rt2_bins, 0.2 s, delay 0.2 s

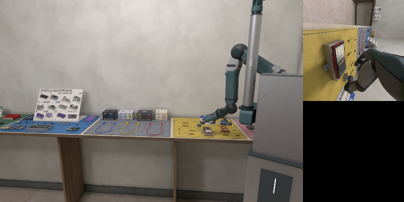R 157 472 913, 61 42 -67, -59 81 -3, 23, tips 16 20 107, 16 73 108, 6 44 74. Base. Camera -1214 -29 1405, 79 58 -22, 59 -81 -1

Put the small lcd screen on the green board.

0 128 126 128 123 148 111 193 128 128 128 128 128 128 128 128 128 128 128 128
